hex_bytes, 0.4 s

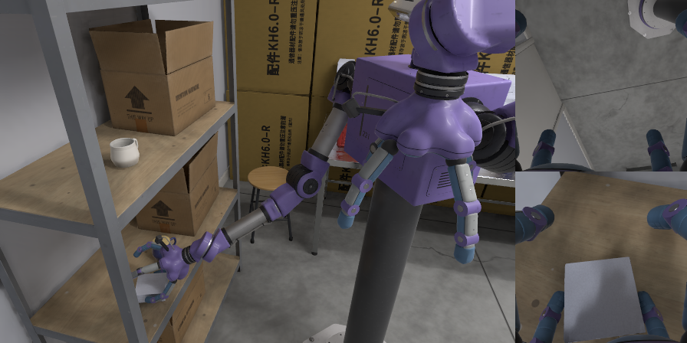R -403 904 865, -88 47 -3, 31 63 71, 141, tips 0 -79 179, 78 0 179, 0 81 179, -81 0 179. L 237 307 441, 0 100 0, -31 0 95, 195, tips 0 110 179, 110 0 179, 0 -110 179, -110 0 179. Camera 1001, 0 49 87, 100 0 0

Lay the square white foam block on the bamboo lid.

8A675477B8008008004AB8008008008008008007F67F27FF80780D801800800800800800800000800800800800800800800800800800800800
